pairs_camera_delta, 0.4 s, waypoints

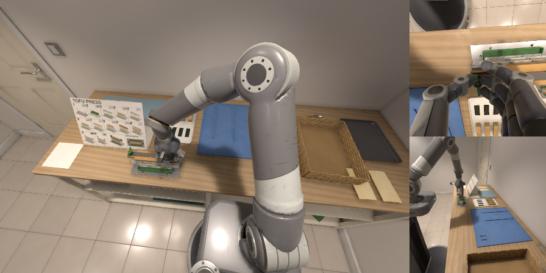R -164 103 804, 0 57 82, -98 -18 13, 9, tips 0 -17 175, 30 14 178, 0 16 177, -30 16 178. Base. Head 10 55. Camera 873, 0 -57 -82

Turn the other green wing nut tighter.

position x=-5 y=-1 z=+1 rotation rx=-0.1 ry=+9.2 rz=+13.1 grip=-2 thumb thumb_x=+0 thumb_y=+2 thumb_z=+0 index index_x=+0 index_y=+1 index_z=+0 middle middle_x=+0 middle_y=+0 middle_z=+0 ring ring_x=+0 ring_y=-2 ring_z=+0 | base forward=+0 left=+0 turn_left=+0.0
